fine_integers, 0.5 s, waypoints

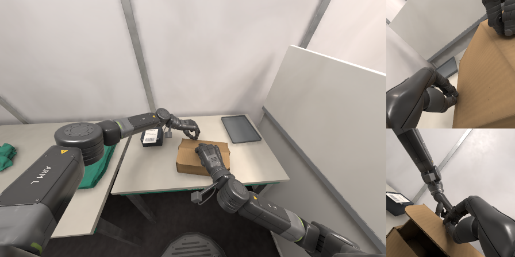R 415 -60 190, 70 20 -69, 66 18 73, 0, tips 16 46 121, 24 52 125, 6 49 124, -10 42 58, -22 41 53. L 568 -54 122, 4 -31 -95, -13 94 -31, 0, tips 14 -41 125, 24 -51 126, 6 -52 126, -10 -40 66, -21 -39 59. Base. Camera 79 -7 644, 73 -6 -68, -8 -100 0
41485,-5963,19040,15196,20023,8680,0,1618,4618,12062,2429,5237,12519,614,4946,12369,-1000,4243,5772,-2173,4094,5265,56790,-5367,12218,-2027,30811,-4864,0,1404,-4123,12461,2376,-5099,12562,650,-5165,12566,-1017,-3997,6594,-2118,-3933,5915,0,0,0

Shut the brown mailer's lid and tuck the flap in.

42672,-6291,16018,14217,18767,10100,0,1534,4894,12119,2246,4838,12457,609,4841,12363,-996,4131,5954,-2073,3989,5459,56591,-5359,12070,-2035,30815,-4868,35,1539,-4433,12317,2352,-4819,12437,601,-4794,12450,-1012,-4045,6130,-2133,-4038,5508,6,0,0
